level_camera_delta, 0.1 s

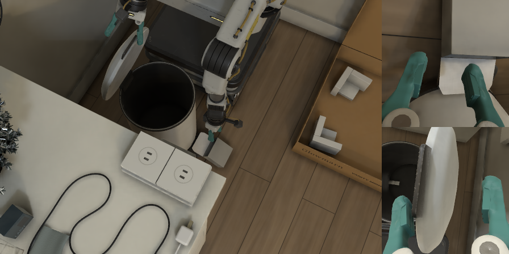R -201 938 619, -35 82 -46, -94 -33 12, 72. L 54 1459 527, -2 97 -24, -54 -21 -81, 38. Camera 1546, -2 93 35, 100 2 0

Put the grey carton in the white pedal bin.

R500500500 L501514496499499498500
